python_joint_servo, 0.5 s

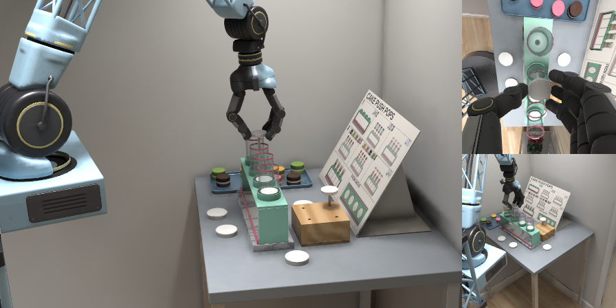R joints -11 24 8 115 -9 37 41, 630 175 239, 7 -1 -100, 96 -27 7, 38, tips 0 -30 176, 30 25 177, 0 31 178, -30 24 177. Torso joints 619. Base. Camera -35 -1367 761, 34 88 -33, 93 -37 -4
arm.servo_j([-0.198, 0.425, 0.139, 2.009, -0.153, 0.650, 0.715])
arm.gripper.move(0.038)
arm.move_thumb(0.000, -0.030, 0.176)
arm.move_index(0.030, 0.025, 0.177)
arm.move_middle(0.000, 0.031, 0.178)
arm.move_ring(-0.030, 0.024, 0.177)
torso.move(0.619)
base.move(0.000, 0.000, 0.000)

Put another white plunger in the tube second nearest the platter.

arm.servo_j([-0.188, 0.459, 0.152, 2.022, -0.181, 0.604, 0.742])
arm.gripper.move(0.040)
arm.move_thumb(0.000, -0.031, 0.176)
arm.move_middle(0.000, 0.032, 0.178)
arm.move_ring(-0.030, 0.025, 0.177)
